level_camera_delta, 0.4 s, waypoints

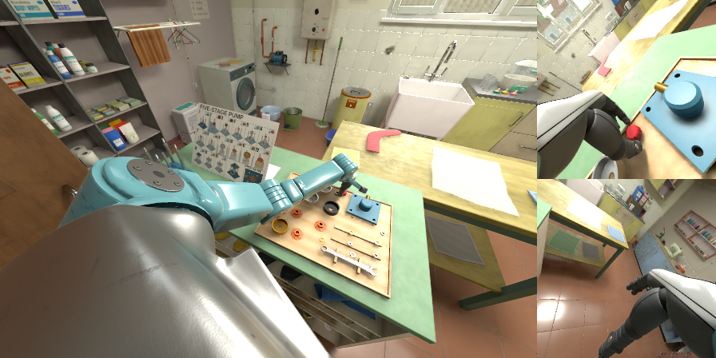R 535 316 -241, 0 100 0, 92 0 39, 96, tips 15 -12 123, 21 106 124, 4 106 125. L 318 569 505, 0 100 0, -65 0 -76, 22, tips 15 -21 124, 15 -72 126, 6 -44 74. Base. Head 53 45. Camera 1458, 0 70 71, 100 0 0

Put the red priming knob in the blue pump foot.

L500501500500500500493t500496500i500505500m500500499 B500500500
